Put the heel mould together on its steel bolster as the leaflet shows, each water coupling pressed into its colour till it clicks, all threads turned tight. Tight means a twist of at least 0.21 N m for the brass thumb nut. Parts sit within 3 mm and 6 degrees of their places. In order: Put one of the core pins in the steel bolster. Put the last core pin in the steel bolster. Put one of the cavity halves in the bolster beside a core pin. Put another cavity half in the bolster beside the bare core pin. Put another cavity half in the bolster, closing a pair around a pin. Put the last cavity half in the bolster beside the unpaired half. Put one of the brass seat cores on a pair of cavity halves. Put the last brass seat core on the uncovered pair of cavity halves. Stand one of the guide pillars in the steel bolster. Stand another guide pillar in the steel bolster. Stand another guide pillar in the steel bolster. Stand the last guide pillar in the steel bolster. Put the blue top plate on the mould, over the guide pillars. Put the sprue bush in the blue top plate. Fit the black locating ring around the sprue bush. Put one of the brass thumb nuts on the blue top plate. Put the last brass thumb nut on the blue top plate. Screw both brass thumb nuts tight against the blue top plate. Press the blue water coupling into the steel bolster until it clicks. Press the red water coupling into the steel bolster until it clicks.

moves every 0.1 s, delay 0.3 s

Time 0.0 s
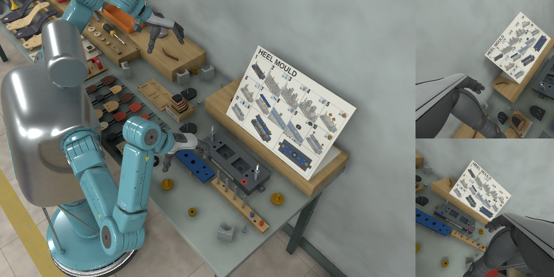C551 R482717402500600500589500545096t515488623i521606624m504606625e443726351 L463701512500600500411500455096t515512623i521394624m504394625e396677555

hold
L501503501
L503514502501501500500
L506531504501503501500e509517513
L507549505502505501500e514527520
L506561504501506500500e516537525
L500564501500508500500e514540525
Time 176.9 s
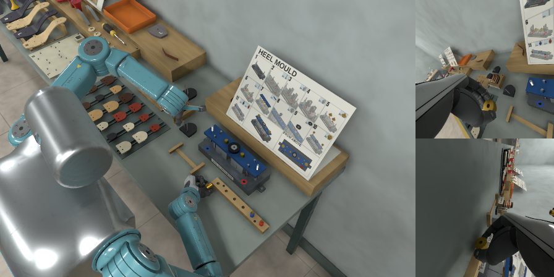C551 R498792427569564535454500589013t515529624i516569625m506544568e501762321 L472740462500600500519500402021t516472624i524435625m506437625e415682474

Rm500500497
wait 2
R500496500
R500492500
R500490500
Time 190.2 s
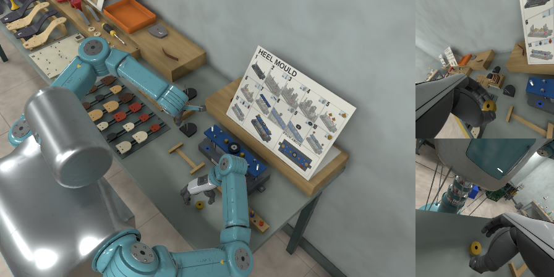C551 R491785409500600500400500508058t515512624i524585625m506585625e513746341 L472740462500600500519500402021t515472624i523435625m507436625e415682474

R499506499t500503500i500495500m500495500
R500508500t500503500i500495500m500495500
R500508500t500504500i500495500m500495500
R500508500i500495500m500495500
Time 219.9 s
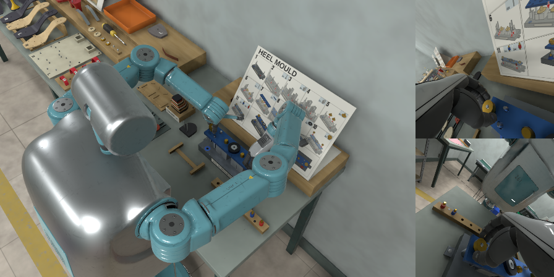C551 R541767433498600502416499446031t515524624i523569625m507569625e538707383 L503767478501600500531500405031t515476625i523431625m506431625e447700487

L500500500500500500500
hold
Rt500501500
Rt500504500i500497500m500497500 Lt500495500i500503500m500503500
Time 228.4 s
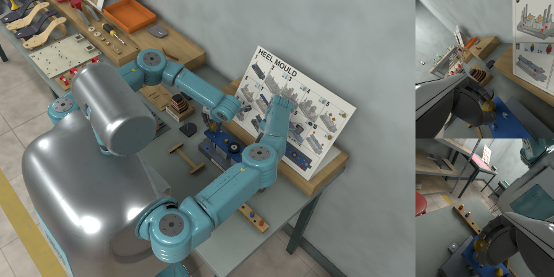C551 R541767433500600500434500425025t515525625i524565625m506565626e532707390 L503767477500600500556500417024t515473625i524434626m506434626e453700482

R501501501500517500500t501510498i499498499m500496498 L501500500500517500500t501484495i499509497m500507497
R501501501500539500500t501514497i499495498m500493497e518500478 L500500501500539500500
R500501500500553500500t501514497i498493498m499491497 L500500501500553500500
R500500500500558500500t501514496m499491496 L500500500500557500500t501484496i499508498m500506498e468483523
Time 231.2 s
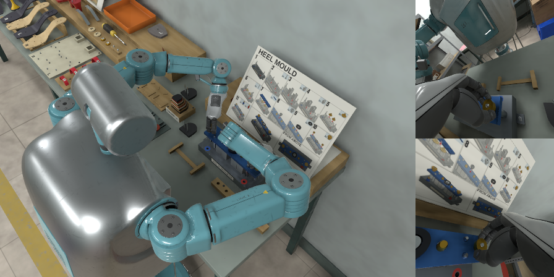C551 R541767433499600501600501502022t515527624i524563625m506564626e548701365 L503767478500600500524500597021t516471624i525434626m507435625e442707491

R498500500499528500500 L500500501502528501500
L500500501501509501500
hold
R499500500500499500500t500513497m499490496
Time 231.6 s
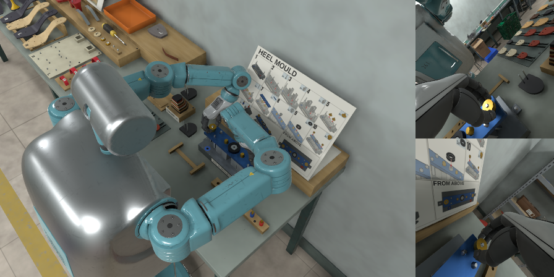C551 R541767433500600500574500433022t515527624i524563625m506564626e539700382 L503767477500600499584500555021t516471624i524435626m507435625e459707475

Rt500508499i500496499m500494498 Lt501491498i499506499m500504499
R499499500500498500500t500501500i500499500m500499500 L500500501501498499500t500499500i500501500m500501500
R499499500500496500500t500499500i500501500m500501500 L500500501501497499500t500501500i500499500m500499500
R499500500500496500500i499502500m500502500 L500500501500497500500t500501500i500499500m500499500
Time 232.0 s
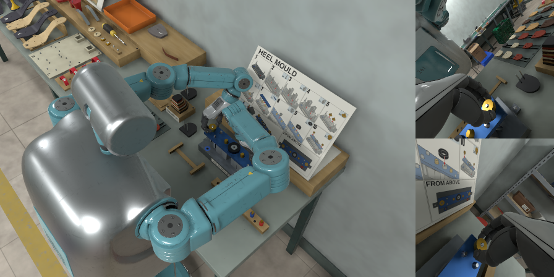C551 R541767433500600500572500431022t515527624i524563625m506563626e538701383 L503767477499600500585501552021t516471624i524435626m507435625e460707473

R499500500500489500500t500498500i499502500m500502500 L500500501500489500500t500502500i500498500m500498500
R500500500500470500500t500498500i500502500m500502500e510488486 L499500500500469500500t500502500i500498500m500498500
R500500501500453501500t500497500i500502500m500502500 L499501501500453499500t500503500i500497500m500497500e471499533
R500500500500446501500t500499500 L500500501500446499500m500498500
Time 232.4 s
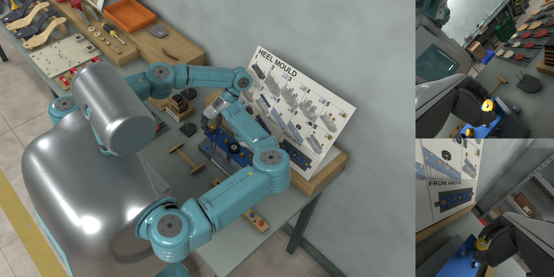C551 R541767433500600500575500434026t516525624i524566626m506566626e539701383 L503767478500600500583500556025t515473625i525433626m506433626e460707473

R500500499500445500500t500501500i500502500m500503500 L500499500500445500500
R500500499501446500500e518487459 L500499499499445500500e448497537
R500500500501446501500 L500499500499444499500i499501500
R500500500500446501500m500500499e513491455 L499499500499444499500e446490527
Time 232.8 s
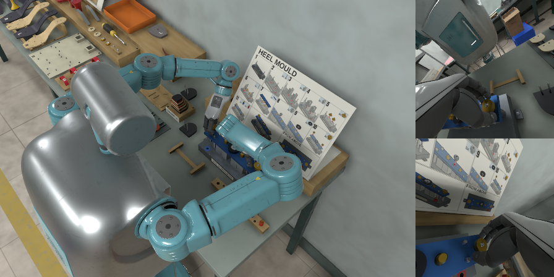C551 R541767433500600500600500496030t515523624i524568626m506568626e544695374 L503768478500600501530499595031t515476625i525430626m507430626e449707485

R500500499500447500500 L499499499499446499500
R501499500501451500500 L500499499499451499500
R501500500500455501500e502490476 L500500499500455499500e476472507
R502500500500463501500e499483489 L500499499500462499500
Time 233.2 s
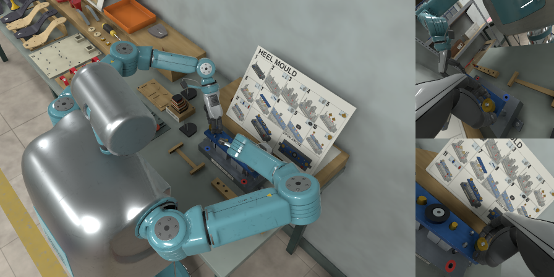C551 R541767433500600499573500569030t516524625i524569626m506570626e551691356 L503768478499600501453498588031t515476625i524430626m507430626e428704499

R502499500501472501500e497481498 L500499499499471498500
R501500500501476501500 L500500499499476499500
R501500501500477500500 L499500500499477500500
R501500501500477500500e501506499 L499500499499476500500e500492499
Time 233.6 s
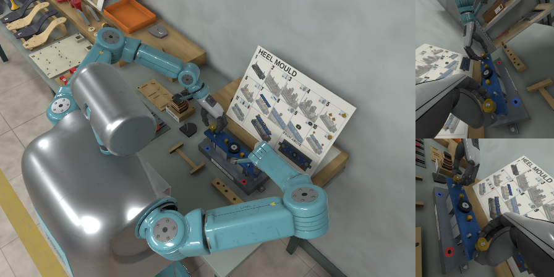C551 R541767432500600500520500598030t516524625i524569626m506570625e552687346 L503767478499600501411499545031t515476625i524431626m507430626e418694502

R501499501500476500500e507530490 L500500498500475500500e495511503
R500501500500473500500e508542488 L501500500500473500500e493523505
R500500499500472500500e505541494 L501499501500472499500e497526503
R500500499500470500500e502539502 L500500501500470499500
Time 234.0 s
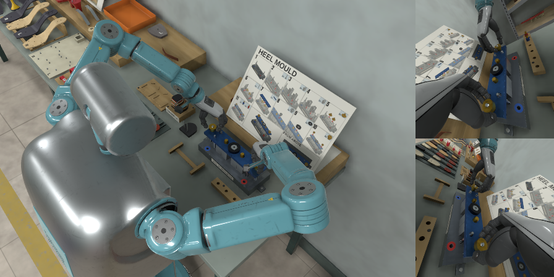C551 R541767433500600500487500599030t516524625i524569626m506570625e551683347 L502768477499600500401499513031t515476625i524431626m507430626e418686501

R500500500500461500500 L500500501500461500500
R500501500500452500500 L501500500500453500500
R500500501501447501500 L501500499501448500500
R500500501501446501500 L501500500501446500500e543509483
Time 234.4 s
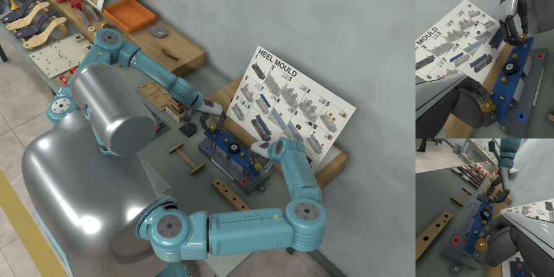C551 R541767433500600500447500585030t516524625i524569626m506570625e553700344 L502767478500600500405500470031t515476625i524431626m507430626e417695503

R500500501500445500500 L500500500500445500500e545504479
R500500500500445499500e474496559 L500500499500445500500t500499500
R500501500500445498500 L500501499500445501500e541507474
R500499501500449498500 L500501499500449501500e537498474
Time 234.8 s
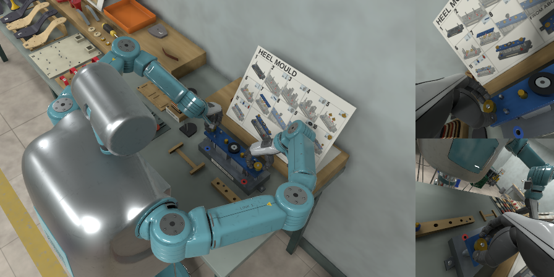C551 R541767433499600501403498524030t516524625i524569626m506570625e549708360 L503767478500600500452500412031t515476625i524431626m507430626e430700498

R500499501499467498500t499500500 L500501499500467501500
R501499501499487498500
hold
hold
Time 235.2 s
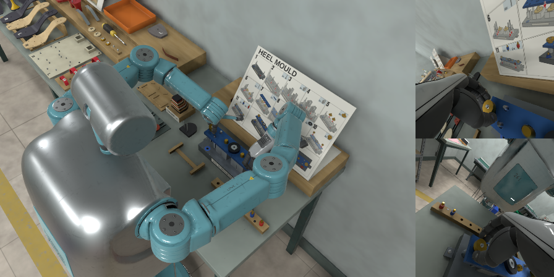C551 R541767433498600501412499452031t516524625i524569626m506570625e538707382 L503768478500600500524500403031t515476625i524431626m507430626e447701488

hold
L500500500
Rt500506500i500493500m500495500 Lt500494500i500507500m500506500
R500500500500502500500 L500500500500501500500
R500501500500503500500t500506500i500493500m500495500 L500500500500503500500t500497499i500508499m500506499e500496500
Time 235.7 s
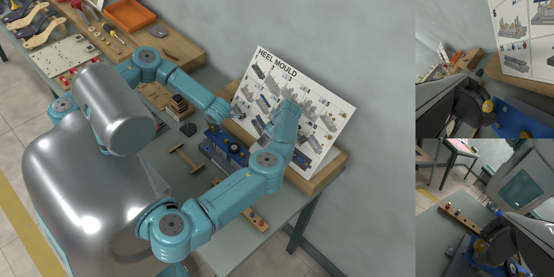C551 R541767433499600500415500448031t515524625i524569626m506570625e536707386 L503767478500600500529500404030t515476625i524431626m507430626e449701486

R500501500500503500500t500500499i500498499m500495500 L500500500500503500500t500498499i500504499m500502499
R500501500500502500500t501507498i499494498m500498499 L500500500500503500500t501487497i499507498m500506498
R500501500500503500500t502518495i498489497m500494497 L500500500500503500500t502476493i498512496m499510496
R501500500500515500500t503529490i497485495m499490495 L500500500500515500500t503469489i497515495m499514494
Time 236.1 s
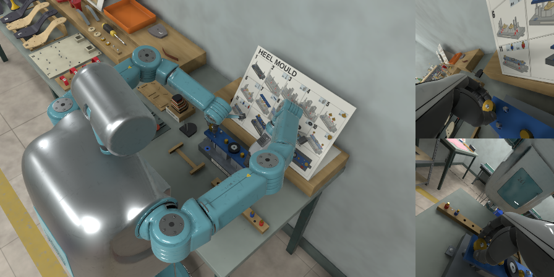C551 R541767433500600500413500450024t515526625i524565626m506565625e536707385 L503767478500600500526500404024t515474625i524436626m507435626e449700486

R501500500500537499500t504531489i497484495m499489495e523499467 L500500501500537500500
R500501499500553499500t504526491m500490496 L499500501500553500500i497515494
R500500499500558500500t506527490e531497440 L499500500500558500500i498515495e460485523
R500500499500559501500t507529489i497483494m500489495 L499500501500559500500
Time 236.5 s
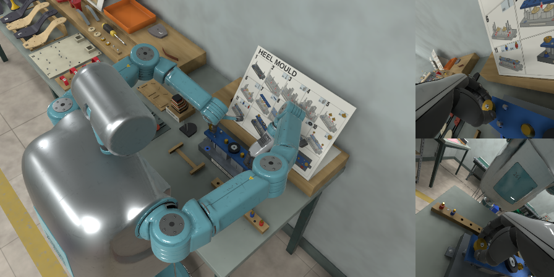C551 R541767433500600500406500465020t513529624i524564626m506563624e538708383 L503768477500600500509500400020t516472624i524437626m506436625e447699487

R500501499500559500500e519491442 L499500501500559500500e453490520
R500500499500555500500 L499500501500555500500
R500500499501548501500 L499500501500548500500e469492509
R500501499501543500500e503474476 L499500501500543500500t500471489
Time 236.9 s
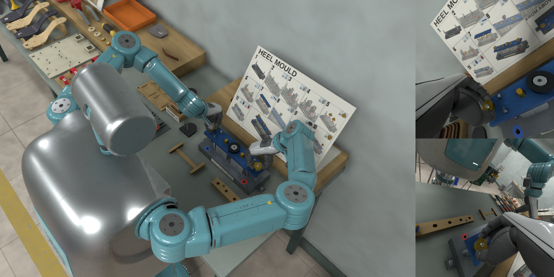C551 R541767433501600499412501547020t512529624i524564626m506564624e550706360 L503768477500600500432500426020t517472625i524437626m506436625e432694497

R500501499500537500500 L499500501500538500500e490482500
R500500499500530500500t508528490 L499500501499531500500
R500500499500526500500 L499500501499526500500
R500501499500525500500e499489499 L500500502500524500500e501497499
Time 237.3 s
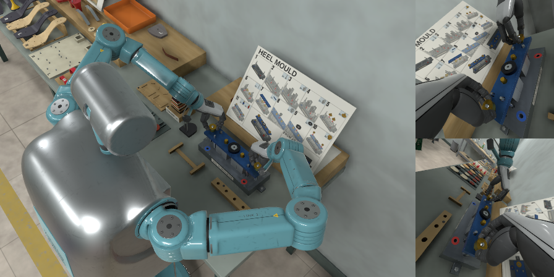C551 R541767433500600500462500592020t512529624i524564626m506564624e553699344 L503768477499600501401499486020t516471624i524437626m506436625e419690501

R499501499500525499500 L500500502501524500500e495515504
R499501499499527499500 L501500502500527500500e492535507
R499501499499531500500 L500500502500531500500e494546506
R500500500500534500500 L500499501500534499500e500546502
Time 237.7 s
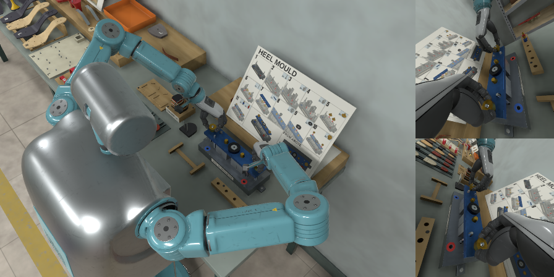C551 R541767433499600500499500600020t513529624i524564626m506564624e552690343 L503768477499600500403499524020t516471624i524437626m506436625e419685501

R500500500500536499500 L500499501500536500500e510541497
R499500500500540499500t508528489 L500500502499540500500
R499500500500541499500 L500500501499542500500
R500500500499537499500 L500500501500538500500t497472489i497517493
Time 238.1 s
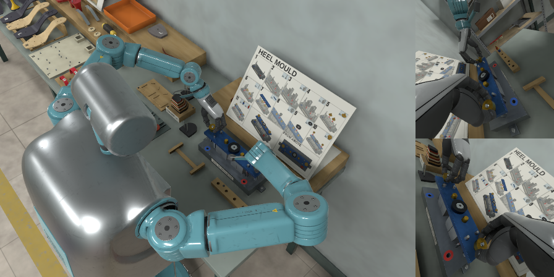C551 R541767433499600500543500590020t513529624i524564626m506564624e553693344 L503768477500600501424499564020t517471624i524437626m506436625e417701503

R500500500499532499500 L500500500500532500500
R500500500499530499500e492503527 L500499500500530500500
R500500500499530500500t511528489 L499499500501530500500t492473489i498519494
R500499500499530500500 L499499500501530500500
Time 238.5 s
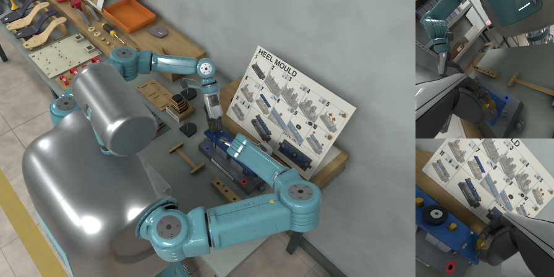C551 R541768433499600501584500554020t512529624i524564626m506564624e552696354 L503768478500600500469500595019t521470624i524435626m505437625e428710499

R500499500500530499500t514528489i497483494m499488495 L499499500501530501500t489473489m501511495e531495482
R499499500500530499500e490505523 L501499501501530500500
R499499500500526500500t517528490m499487495 L501499501501526500500t487473489i496515495
R499499500499515500500 L499500500500515501500
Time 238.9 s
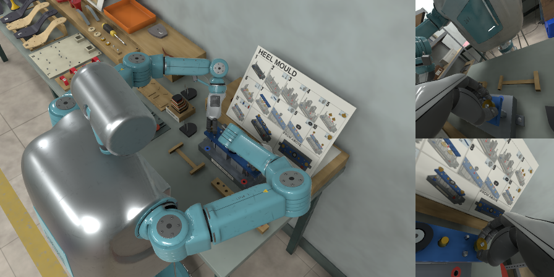C551 R541768433499600500599501514019t509530623i524563626m507564624e548699365 L503768478500600500511500599017t523469624i525438626m505437625e439710492

Rt519528489 L498500500500506501500t490474489i495519493
hold
Rt521528489i495482493m499490496
Rt513517495i497489496m499494497 Lt495484495i498511497m500508497
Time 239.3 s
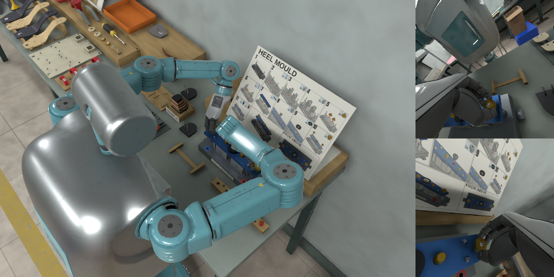C551 R541768433500600500599500486017t507531623i526563626m506562624e545701372 L504767478500600500538500592019t520470624i525435627m505437625e449709485

Rt502503500i499498500m500499500 L500499500t501497499i500501500m499503499
R500498501t500499500i500501500m501501500 Lt502500500i501498501m499501500
Rt500498500m501501500 Lt501501500i501497500m500499500
Rt501498500i500501500m500502500 Lt500501500i500497500
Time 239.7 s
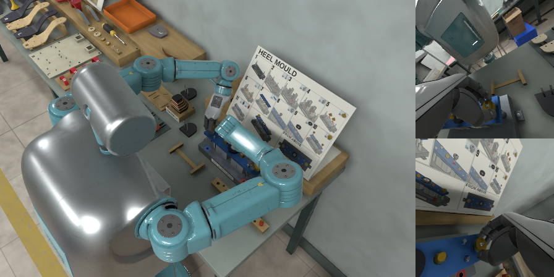C551 R541768433500600500599500486018t507531623i526564626m505563624e545701372 L503767478499600500539500592020t518471624i524436626m506436625e449709485

Rt501497500i500502500m500502500 Lt500502500i500497500m500498500
R499496501t504493500i499508499m500508500 L500497501t499507499i499492499m500493499
R500489500t507487501i498512499m501514500 L500490500t497511500i499490499m500487499
R500481498500496500500t507491501i498509499m501513500 L502483496500498499500t497508500i499493499m501491499
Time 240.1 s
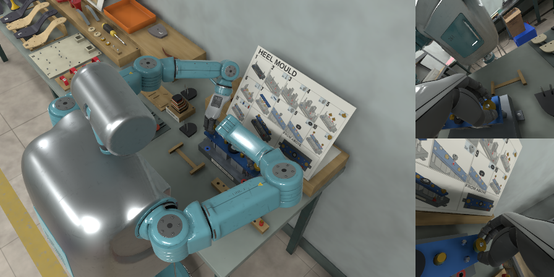C551 R541767433500600500599500485023t506528623i526566626m506565625e545701372 L503767478500600500539500592024t519473624i525433626m505434626e449709485

R501473493500487500500i499504500m500505501 L506480485500494499500t497504500m501496500e494488506
R503470489500478500500t503500500m500499500 L510484474500490498500e494490507
R504473485500471501500i500499500m500497500e513478461 L514494464499486497500e493497506
R504477484500468501500e512480454 L517502457498483497500m500501500
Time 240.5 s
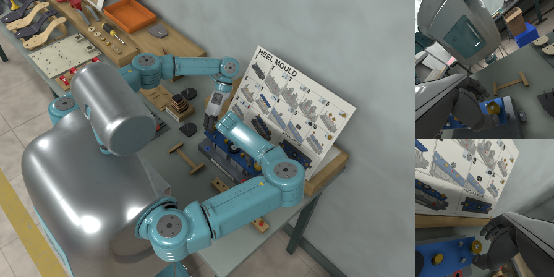C551 R541761432500600500599500490046t513517624i524577625m507579625e546698371 L504762476501600500537500593043t517482624i524424626m506423625e448707486

R503480484500468500500 L518505455499482497500
R503481484500468500500 L519506455499481496500
R504482484500467500500 L519507455499481496500
R504482484500467501500 L518507455499482496500
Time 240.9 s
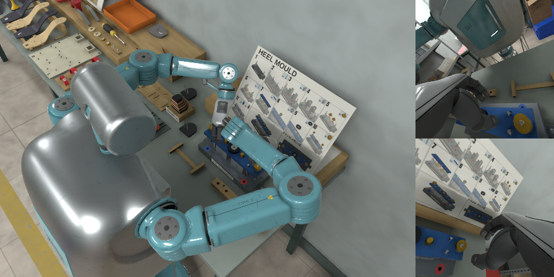C551 R542750426500600500595500532044t515518624i524576625m507576625e550690356 L510760461504600500517499599043t516482624i524424625m506424625e446705488

R504481484500467501500 L518507454500482496500e507499495
R504481484500467500500 L518507454500482496500e511495492
R503482484500467500500 L519507454501482496500e514492488
R503482484500468500500 L519507454501482496500e517490484
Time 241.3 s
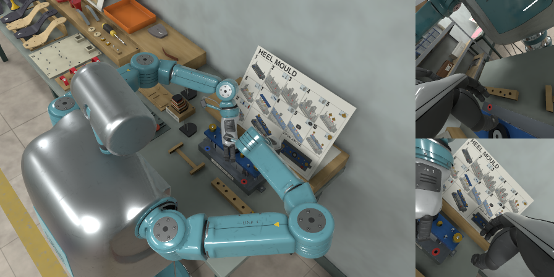C551 R544742419500600500569500572043t515518624i524576625m507576625e552688335 L517763442509600502490499599043t516482624i524424625m506424625e447707487

R504482484500467500500 L519506454501482496500e521486479
R504482484500467500500 L519507455501482496500e524483474
R504482485500467501500 L519509454501482496500e526487468
R504482484500467500500 L518513456502483496500e523502467
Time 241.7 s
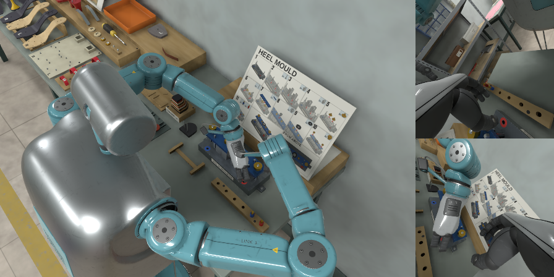C551 R545734413500600500528500596043t515518624i524576625m507576625e550688318 L525766422513599506464499593043t516482624i524424625m506424625e453704482

R503482484500467500500 L516520462502485497500e518524470
R503484484499467500500 L513525471501488497500e511536476
R503487485499467500500 L508522484500493498500e504531486
R503492487500470500500 L504515495e500519494
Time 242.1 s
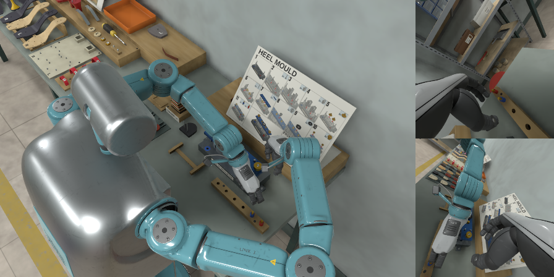C551 R547726406500600501481499598043t515518624i524576625m507576625e548689312 L532770404515598512442499581043t516482624i524424625m506424625e463700469

R501502491500479500500 L501508500501499499500e499509498
R501508494499488500500
R501505497499494500500
L500500500
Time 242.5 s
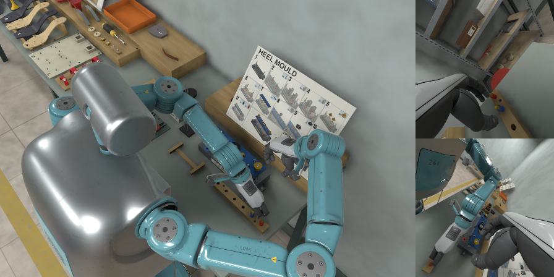C551 R548722400500600501441499581043t515518624i524576625m507576625e549689314 L535778398515598513435500576043t516482624i524424625m506424625e466712462

hold
hold
hold
hold
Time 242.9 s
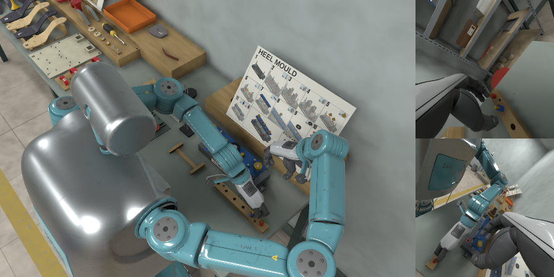C551 R548724399499600501435499576043t515518624i524576625m507576625e549690315 L535778398516598514435500576043t516482624i524424625m506424625e466712462

hold
L500501500t499496500i500505500m500504500
Le499508501
L500502500t500496500i500505500m500504500
L501503500t500496500i500505500m500504500e498510500
R500500500 L501505500i500505500m500504500e497512499
L500510500t500497500i500505500m500504500e496514498
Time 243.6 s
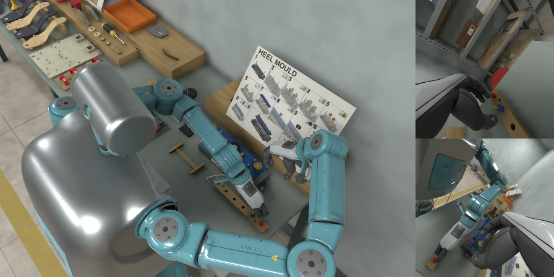C551 R548724399500600500435499576043t515518624i524576625m507576625e549690316 L535778398516598514435500576036t515479624i524428625m506428625e466713462

L500513500t500497500i500505500m500504500e497515497
L500514500t500497500i500505500m500504500e497515497
L500513499t500496500i500505500m500504500e497514497
L500511500t500496500i500506500m500504500e496513498
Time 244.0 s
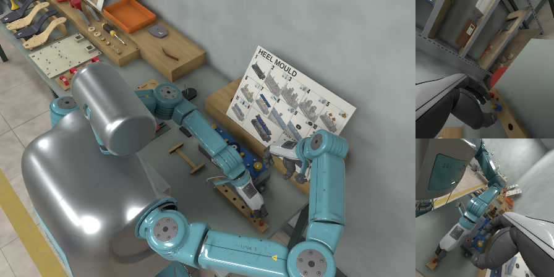C551 R548724399500600500435499576043t515518624i524576625m507576625e549690316 L535782398516598514435500576028t515476624i524434625m506432625e465718461

L500509500t500496500i500506500m500504500e496512498
L500506500t500496500i500506500m500504500e497510498
L500502500t500496500m500504500
Lt500496500i500500499m500504500
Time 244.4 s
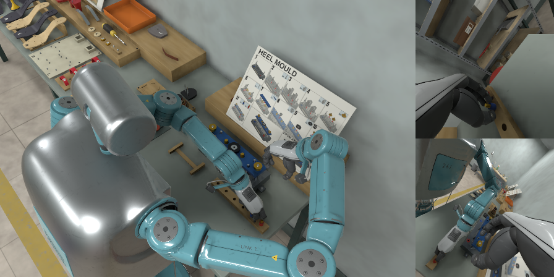C551 R548724399500600500435499576043t515518624i524576625m507576625e549690316 L535787398516598514435500576018t515472624i524440626m506437625e463724460

L500501501t500496500m500505500
Lt500501500m500505500
Lm500505500
Lt500495499i499503500m500501499
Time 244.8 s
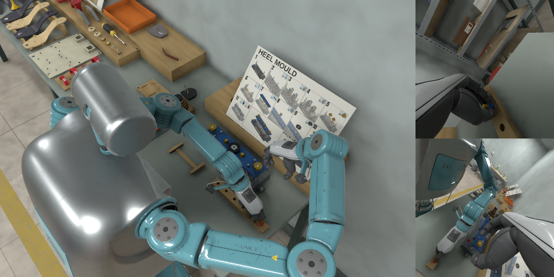C551 R548724399500600500435499576043t515518624i524576625m507576625e549690316 L535788398516598514435500576011t515468624i524442626m506442625e463727460

Rt500502500i500497500m500498500 L500499500t501488497i498505499m500503498
Rt500504500i500495500m500495500 L499492500t501486496i498506498m500503497e498502501
R499502499t500504500i500495500 L498484502t501487496i498507497m499505497e496503504
R495513493503500497500t500504500m500496500 L492479511500501500500
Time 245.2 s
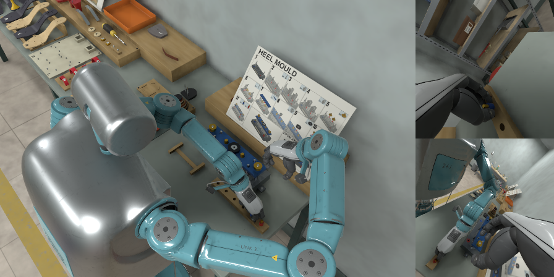C551 R548724399500600500435499576043t515518624i524576625m507576625e549690316 L535788398516598514435500576009t515467624i524442625m506445625e463727460

R491527486505501493500t500506499i499497499m500498499 L484478522500502500500i499508497
R489539481507501491500t500501500i500499500m500499500 L476483533500504500500t501488496m500505497
R489548481507500492500t500504500i500497500m500498500 L471491540500505501500t501486495i499509497m500506497
R491553485506500494500t501511498i500494499m500494499 L468496544500505501500t502484494i498510496m500507497
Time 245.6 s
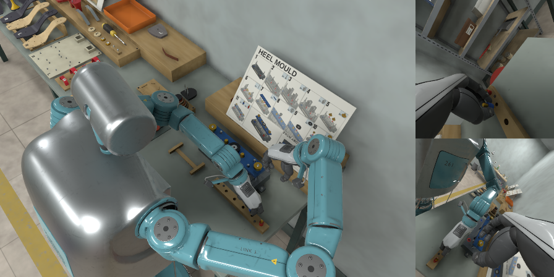C551 R547728397503600503435499576034t515522624i524571625m507571625e549691313 L533781401516598514435500576007t515465624i523442625m506445624e461727463

R494555490504500496500t500499500i500501500m500500501 L468496544500504501500t502483494
R496556494502500497500m500502501 L468496544500504501500i497511496
R498556496 L468497543500505501500e461490532
R499550498501500499500e502508504 L468497544500505501500e459488529
